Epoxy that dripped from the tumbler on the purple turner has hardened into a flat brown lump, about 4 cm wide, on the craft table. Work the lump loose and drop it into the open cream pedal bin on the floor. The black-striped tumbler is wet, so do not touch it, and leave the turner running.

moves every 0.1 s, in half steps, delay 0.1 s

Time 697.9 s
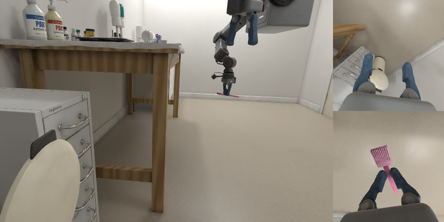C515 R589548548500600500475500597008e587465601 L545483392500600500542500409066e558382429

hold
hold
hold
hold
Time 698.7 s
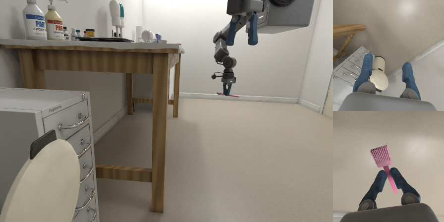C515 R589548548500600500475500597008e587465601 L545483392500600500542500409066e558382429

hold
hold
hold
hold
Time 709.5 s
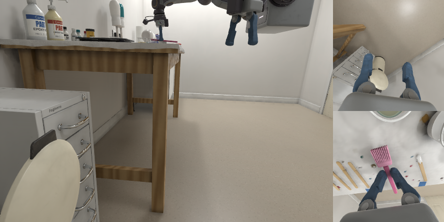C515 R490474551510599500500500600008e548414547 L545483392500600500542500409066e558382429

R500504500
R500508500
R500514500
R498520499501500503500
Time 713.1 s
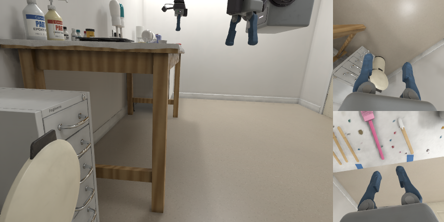C515 R516458556499600500500500600033e566389575 L545483392500600500542500409066e558382429

R598494526e575480557
R571498517
R545500512
R522500506
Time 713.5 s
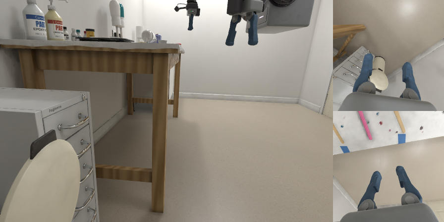C515 R532456560499600500500500600033e580385587 L545483392500600500542500409066e558382429

hold
hold
hold
hold
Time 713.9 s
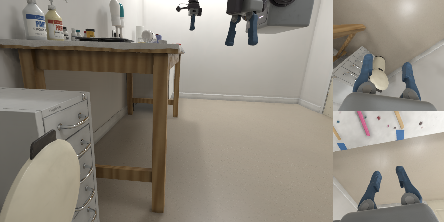C515 R534456561500600500500500600033e582385588 L545483392500600500542500409066e558382429

hold
hold
hold
hold
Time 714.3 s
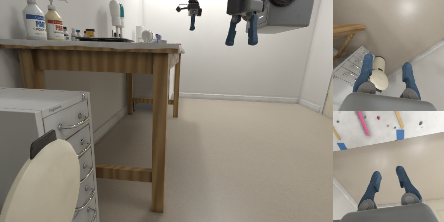C515 R534456561500600500500500600033e582385588 L545483392500600500542500409066e558382429

hold
hold
hold
hold
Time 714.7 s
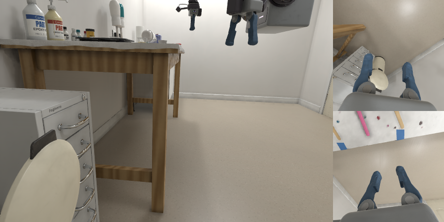C515 R534456561500600500501500600033e582385588 L545483392500600500542500409066e558382429

hold
hold
hold
hold
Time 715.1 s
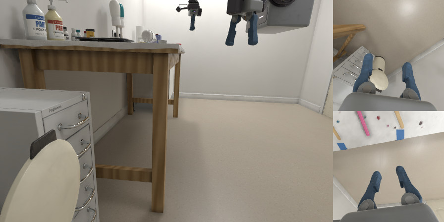C515 R534456561500600500501500600033e582385588 L545483392500600500542500409066e558382429

hold
hold
hold
hold
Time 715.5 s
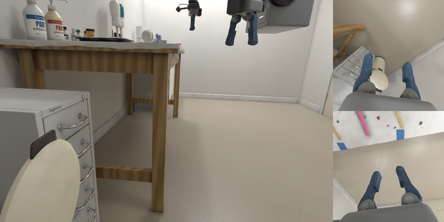C515 R534456561500600500501500600033e582385588 L545483392500600500542500409066e558382429

hold
hold
hold
hold
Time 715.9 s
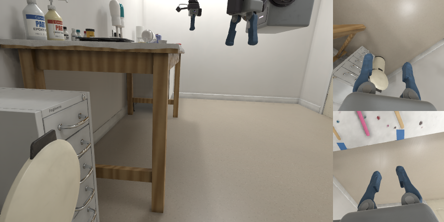C515 R534456561500600500501500600033e582385588 L545483392500600500542500409066e558382429

hold
hold
hold
hold
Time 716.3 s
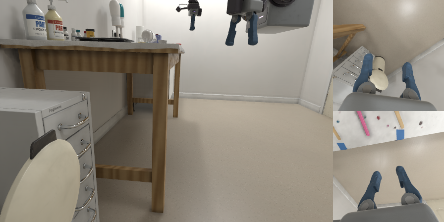C515 R534456561500600500501500600033e582385588 L545483392500600500542500409066e558382429

hold
hold
hold
hold
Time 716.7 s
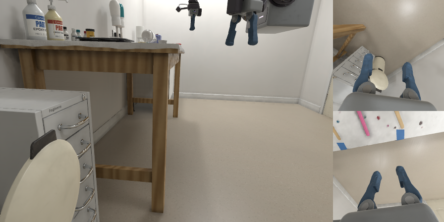C515 R534456561500600500501500600033e582385588 L545483392500600500542500409066e558382429

hold
hold
hold
hold
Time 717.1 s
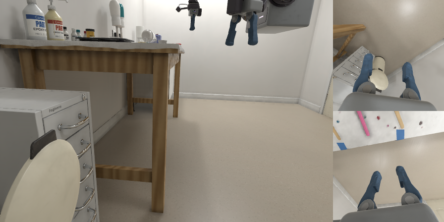C515 R534456561500600500501500600033e582385588 L545483392500600500542500409066e558382429

done
